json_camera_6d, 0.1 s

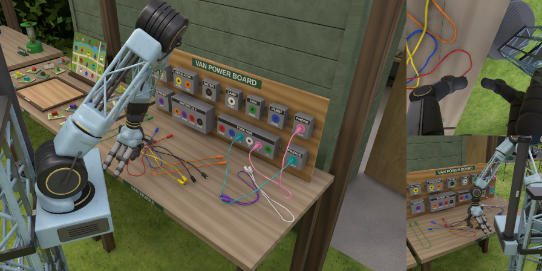R -319 112 1498, -20 86 47, -44 36 -83, 26, tips 0 -26 158, 30 125 157, 0 24 160, -30 125 157. Base. Camera 985, 1 -84 -54
{"arm": {"position": [-0.319, 0.112, 1.498], "rotation": [0.876, 0.371, -0.306, -0.439, 0.355, -0.825], "gripper": 0.026, "thumb": [0.000, -0.026, 0.158], "index": [0.030, 0.125, 0.157], "middle": [0.000, 0.024, 0.160], "ring": [-0.030, 0.125, 0.157]}, "base": [0.000, 0.000, 0.000]}

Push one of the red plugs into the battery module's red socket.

{"arm": {"position": [-0.312, 0.101, 1.509], "rotation": [0.872, 0.376, -0.313, -0.447, 0.353, -0.822], "gripper": 0.026, "thumb": [0.000, -0.025, 0.158], "index": [0.030, 0.124, 0.156], "middle": [0.000, 0.024, 0.161], "ring": [-0.030, 0.124, 0.157]}, "base": [0.000, 0.000, 0.000]}
